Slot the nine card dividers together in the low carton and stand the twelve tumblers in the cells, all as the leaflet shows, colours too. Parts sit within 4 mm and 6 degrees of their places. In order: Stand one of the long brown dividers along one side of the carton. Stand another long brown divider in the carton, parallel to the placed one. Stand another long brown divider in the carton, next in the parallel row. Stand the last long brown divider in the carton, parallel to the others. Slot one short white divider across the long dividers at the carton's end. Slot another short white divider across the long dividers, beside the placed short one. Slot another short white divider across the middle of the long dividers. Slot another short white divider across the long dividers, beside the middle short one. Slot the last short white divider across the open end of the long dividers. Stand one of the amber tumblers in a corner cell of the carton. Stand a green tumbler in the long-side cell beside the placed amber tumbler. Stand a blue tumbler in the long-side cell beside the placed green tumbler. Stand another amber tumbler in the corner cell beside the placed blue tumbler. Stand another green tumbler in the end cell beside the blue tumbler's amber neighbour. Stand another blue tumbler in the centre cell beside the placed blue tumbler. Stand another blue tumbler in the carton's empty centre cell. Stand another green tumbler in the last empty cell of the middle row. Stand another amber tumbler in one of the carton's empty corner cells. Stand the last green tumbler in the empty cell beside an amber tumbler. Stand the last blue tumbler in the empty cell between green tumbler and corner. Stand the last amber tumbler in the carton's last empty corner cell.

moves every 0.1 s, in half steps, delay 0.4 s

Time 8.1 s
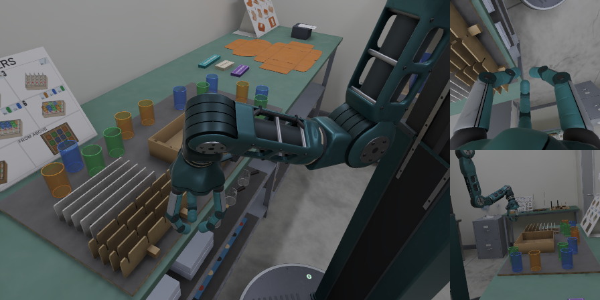C537 R487608337495598483522485404018t500482653i515509652m485509652e555563351

B501500489
B499500472
R503498502 B499500454
B500500446
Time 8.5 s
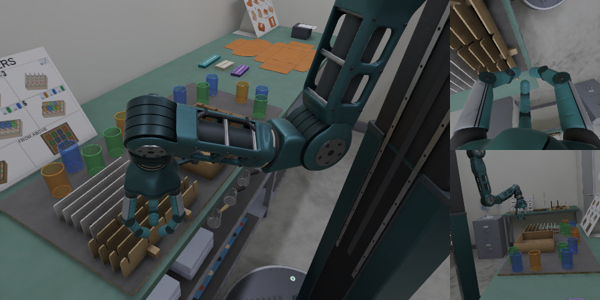C537 R471608335495598483522485404018t500482653i515509652m485509652e540563348

R496502502 B500500448
B500500460
B500500479
hold
